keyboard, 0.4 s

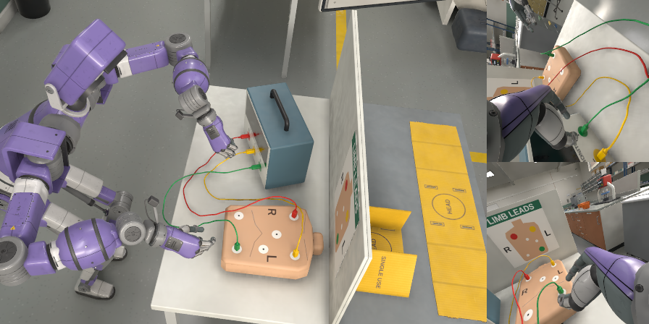R -49 1165 708, 53 61 59, 74 1 -67, 16, tips 16 25 124, 15 69 125, 6 43 74, -10 41 65. L 14 1196 1063, 54 76 36, -25 -26 93, 16, tips 15 -25 124, 15 -69 125, 7 -44 74, -10 -40 66. Base. Camera 1353, 4 77 64, 100 -5 0

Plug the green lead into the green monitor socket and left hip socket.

esc
